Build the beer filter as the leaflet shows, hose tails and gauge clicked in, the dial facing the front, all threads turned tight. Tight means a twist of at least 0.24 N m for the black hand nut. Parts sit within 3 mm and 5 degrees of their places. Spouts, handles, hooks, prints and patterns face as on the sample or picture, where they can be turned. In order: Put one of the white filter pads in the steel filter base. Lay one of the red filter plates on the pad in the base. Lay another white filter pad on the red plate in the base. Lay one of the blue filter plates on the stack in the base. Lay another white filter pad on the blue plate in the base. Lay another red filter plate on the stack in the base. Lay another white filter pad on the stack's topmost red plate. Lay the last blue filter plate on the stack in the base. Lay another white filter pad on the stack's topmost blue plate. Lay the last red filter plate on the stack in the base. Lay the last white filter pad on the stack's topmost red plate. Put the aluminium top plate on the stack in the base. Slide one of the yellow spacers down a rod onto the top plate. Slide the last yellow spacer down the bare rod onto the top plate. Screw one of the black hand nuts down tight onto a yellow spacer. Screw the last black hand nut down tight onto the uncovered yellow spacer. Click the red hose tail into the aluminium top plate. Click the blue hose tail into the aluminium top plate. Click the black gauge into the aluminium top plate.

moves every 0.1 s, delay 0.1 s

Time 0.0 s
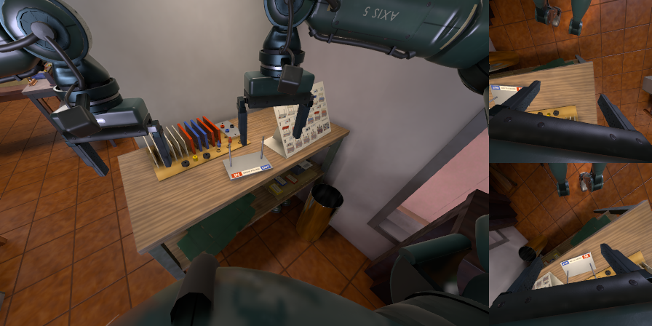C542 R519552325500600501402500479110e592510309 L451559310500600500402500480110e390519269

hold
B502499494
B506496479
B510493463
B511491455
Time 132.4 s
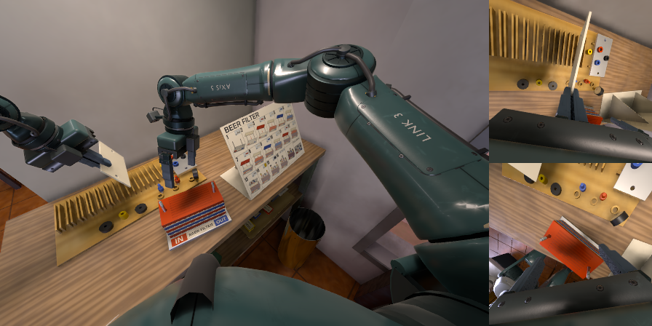C542 R460583330483597481523523595103e541521318 L412578333517590540575461554003e373541243

R496487508493518502500 L530493498508504487500
R496486509494518502500 L529494498508504487500
R495485509494519502500 L529493498508504488500
R495486508494519503500 L529493497508504488500
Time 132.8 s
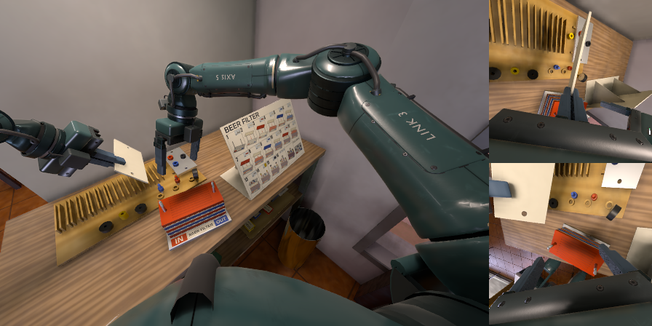C542 R459578334475594477546532583103e542520319 L424576332535580548569443545003e372543238

R496486509494518503500 L528493497508504488500
R497486509494518502500 L528493497508504488500
R496486509493518502500 L529493497508504488500e499501495
R496486509493518502500 L528493497508504488500
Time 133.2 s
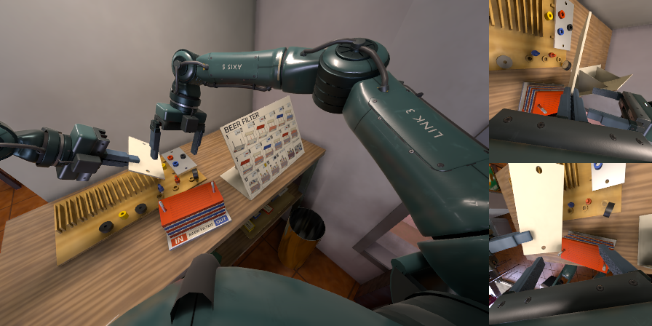C542 R457572338465591477565541564103e544519319 L436573331551567554560427534003e371545236

R496486509494518502500 L525493497507504489500
R497488508495516502500 L522495497506504491500
R497492506496512502500 L515496498504502494500
R498495504498507501500 L509498499502501496500
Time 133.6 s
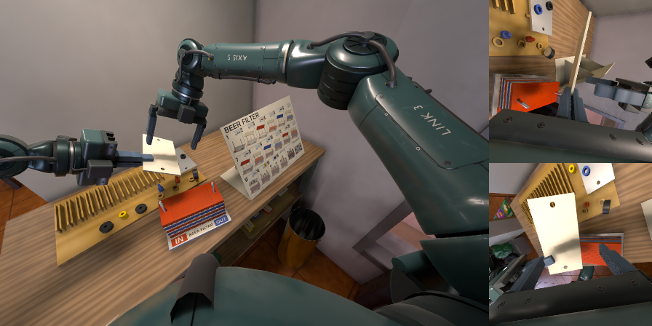C542 R455566341457588478577548542103e546518319 L447570329563552557549416523003e371546235

R499497502499503500500 L504499500501501498500
hold
hold
R500500500500500500500
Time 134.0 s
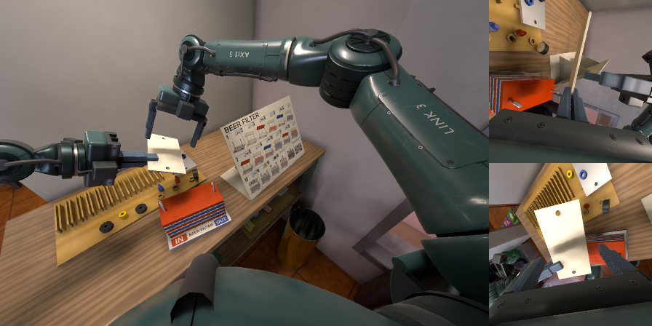C542 R455565342455587480579550536103e546517318 L449570329566549557546414520003e371547235

hold
hold
L501500500
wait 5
R500501500
hold
hold
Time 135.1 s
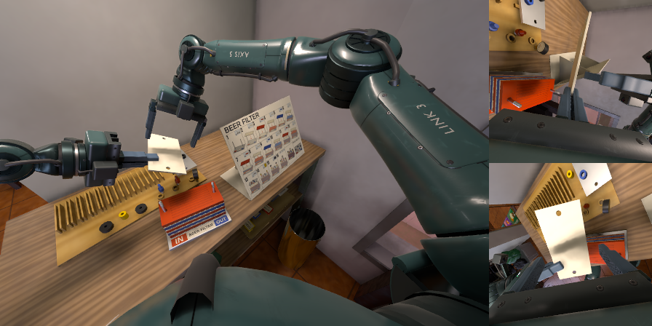C542 R455565342455587480579550536103e546517318 L450570329566549557546414520003e371547235

hold
R498502499500501501500
R495506498
R491511497
R488515496
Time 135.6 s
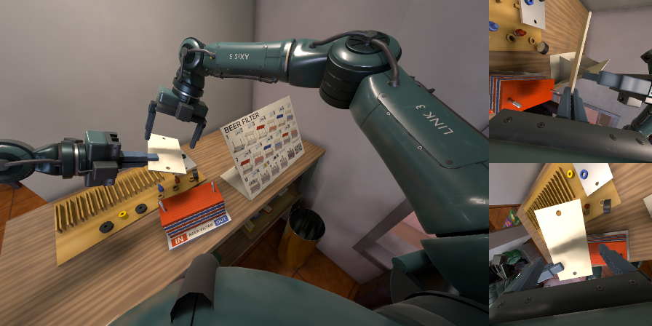C542 R454566342454586480579550535103e546518319 L450570329566549557546414521003e371547235

R488516496
R491513497
R495508498500500501500
R498504499
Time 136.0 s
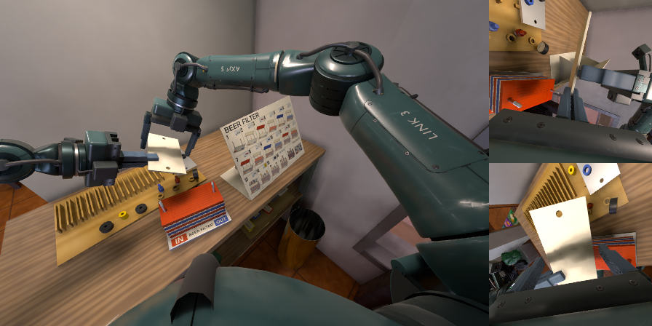C542 R450572340454586480579550535103e543521319 L450570329566549557546414521003e371547235

hold
R500500500
R500500500500500500477
hold
hold
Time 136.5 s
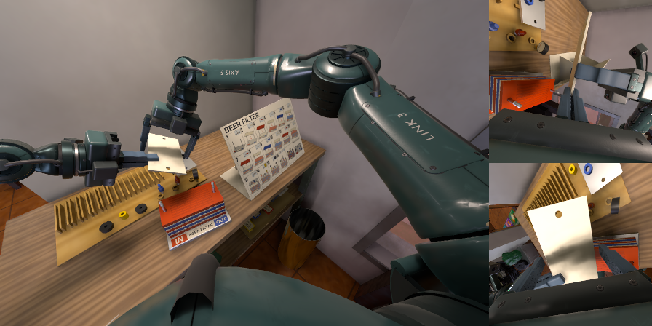C542 R449573340453586480579551535103e543521319 L450570329566549557546414521003e371547235

hold
hold
hold
R500500500500500500492 L499500500500500500514
hold
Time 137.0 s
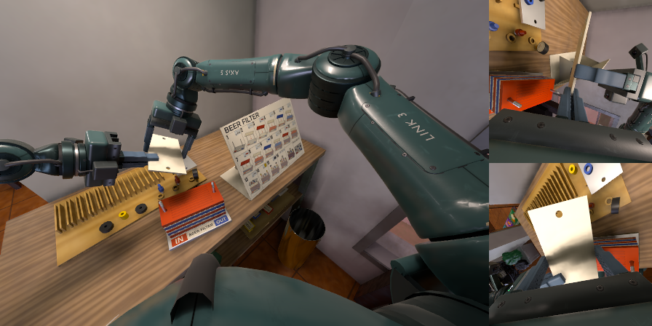C542 R449573340453586480579551535087e543521319 L450570329566549557546414521003e371547235

hold
hold
L500499499
L496496495
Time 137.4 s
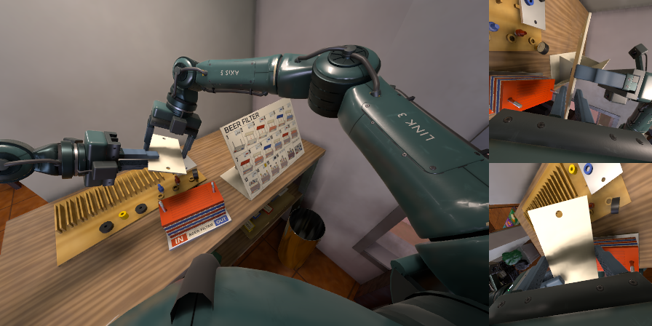C542 R449573340453586480579551535087e543521319 L449570329566549557546414521017e371547235

L491493491501501500500
R501500499501497499500 L486490488504503501500
R502502497502494499500 L484489487507505501500
R503504495504489499500 L487492489510509502500
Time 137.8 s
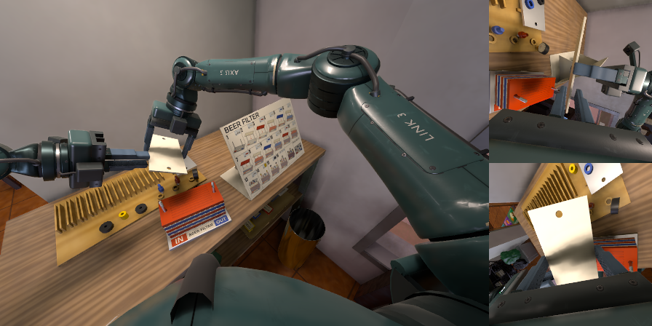C542 R449573340454587479578550538087e542521319 L445566325567547557547413516017e371546230

R505505493505485498500 L492496493513512503500
R506506492506483498500e496497498 L494498495515513504500
R507506492507482498500e495497499 L495499496515513503540
R507506491507481498500 L495499495515513503540
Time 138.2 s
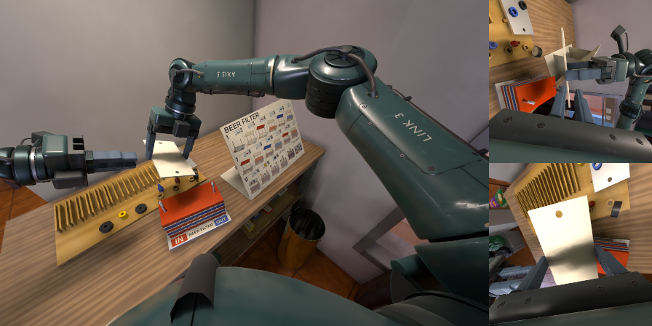C542 R451575337461589477569545557087e541521319 L442564322574539554551414492017e370546224

R507506491507481497500 L495498496515513504540
R507507492506481497500 L494498496515513504540
R507506492507481498500 L495499495515513503540
R506506492506481498500 L495500495515513503540
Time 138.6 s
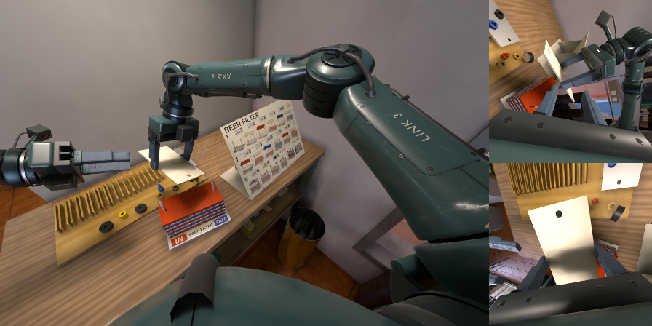C542 R454578334471593477551536578087e540521318 L439564320582532547551421465049e370547223

R507505492507481498500 L495499495516513504540
R507506492507481497500 L494499495516513504540
R507506493507482497500 L494499495515513503539
R506506493506482497500 L495500495515513503500
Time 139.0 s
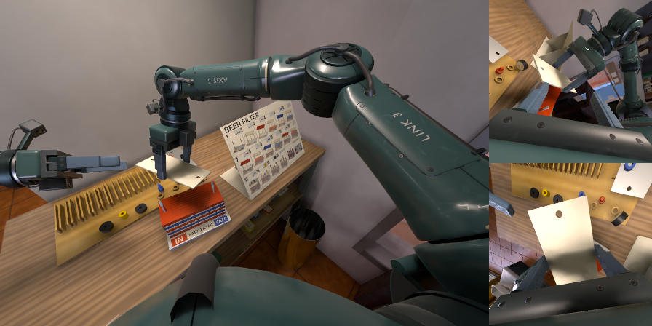C542 R457580330480596480529525592087e539521318 L437563318589527538545435439085e370549224

R506506493506482498500 L495500495515513504500
R506506493507481498500 L494500494515513504500
R507506493507481498500 L494500494514513504500
R507506493506481498500 L494500494514513503500
